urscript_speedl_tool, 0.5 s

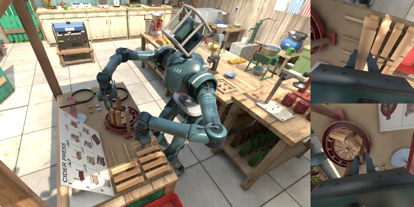R -260 673 763, 0 100 -1, -90 0 -43, 19. L -41 721 530, -7 99 13, 45 15 -88, 29. Base. Camera 846, 3 64 77, 100 -5 0

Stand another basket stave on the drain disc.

speedl(in_tool([0.012, 0.001, -0.083, -0.04, 0.08, -0.27]), a=5) # right
rq_move(193) # right
speedl(in_tool([-0.121, 0.060, -0.206, 0.50, 0.21, -0.41]), a=5) # left
rq_move(209) # left
set_base([0.000, 0.000, 0.000])
